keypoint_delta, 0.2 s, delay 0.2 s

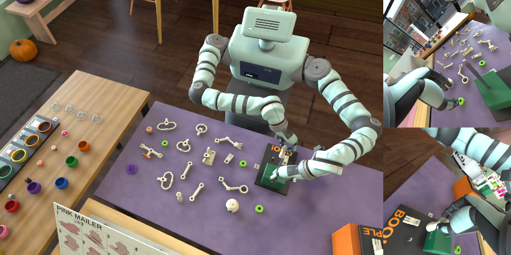R 309 925 525, 0 100 1, 72 1 -69, 14, tips 13 25 105, 17 51 105, 3 51 105. L 264 910 382, 0 100 1, 100 0 -10, 29, tips 13 -19 105, 18 -60 105, 3 -60 106. Base. Camera 1098, -6 82 56, 100 7 0

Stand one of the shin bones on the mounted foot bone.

R530550503508500487493499511t499512497i500496499m501493497 L495536492497500499506501497t500500500i500500500m500500500 B500500500
